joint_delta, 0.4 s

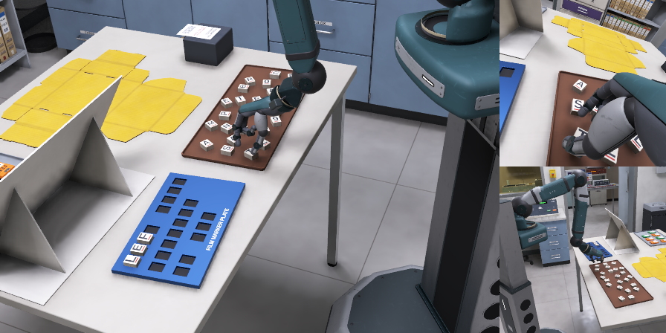R joints 30 65 128 -55 34, 444 -186 43, 32 21 -92, 55 -84 0, 21, tips 15 21 124, 15 72 125, 6 44 74. Torso joints 788. Base. Camera 689 1049 937, -16 -78 -61, -97 23 -5

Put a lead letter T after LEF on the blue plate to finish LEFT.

R518510507483497499t500500500i500501500m500499500 B500500500
